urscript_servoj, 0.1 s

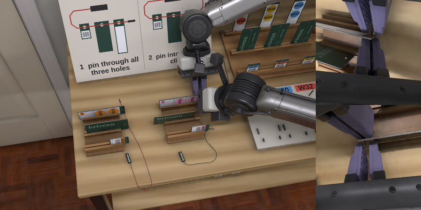R joints -1 1 -17 73 42 -70 85, 333 -38 32, -8 62 -78, 99 13 0, 8. L joints -11 0 -29 84 1 -46 119, 326 9 38, 38 -31 -87, -92 -9 -38, 2. Torso joints 668. Base. Camera 475 443 884, -3 -46 -89, -100 4 2
servoj([-0.0231, 0.0159, -0.2937, 1.2705, 0.7281, -1.2177, 1.4789]) # right
rq_move(234) # right
servoj([-0.1906, -0.0002, -0.5087, 1.4736, 0.0112, -0.7976, 2.0716]) # left
rq_move(251) # left
set_torso([0.668])
set_base([0.000, 0.000, 0.0000])

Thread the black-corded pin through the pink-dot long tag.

servoj([-0.0209, 0.0137, -0.2943, 1.2641, 0.7275, -1.2149, 1.4777]) # right
rq_move(231) # right
servoj([-0.1889, -0.0013, -0.5078, 1.4716, 0.0126, -0.7978, 2.0694]) # left
rq_move(255) # left
set_base([0.000, 0.000, 0.0001])
